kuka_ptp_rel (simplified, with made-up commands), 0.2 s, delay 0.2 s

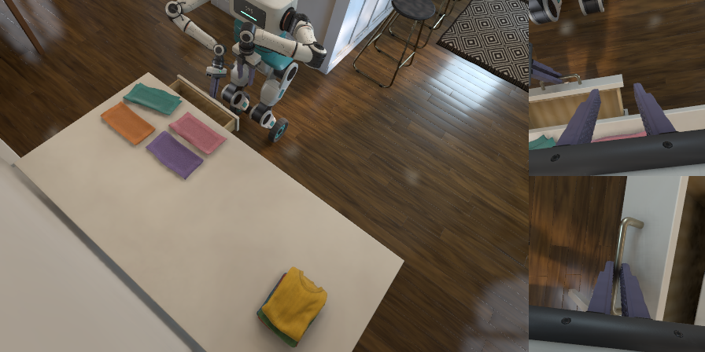R joints 74 25 -113 119 -158 69 21, 434 -11 714, 56 24 -79, 82 -1 58, 12. L joints 110 47 -87 104 -71 103 -122, 422 211 1001, 0 0 -100, 3 100 0, 53. Torso joints 281. Base. Camera 1310 903 2128, -42 -23 -88, -62 78 9

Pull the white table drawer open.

R: PTP_REL {A1 -0.21, A2 -0.24, A3 -0.12, A4 0.68, A5 -0.18, A6 1.02, A7 0.28}
R: GRIP(0.0)
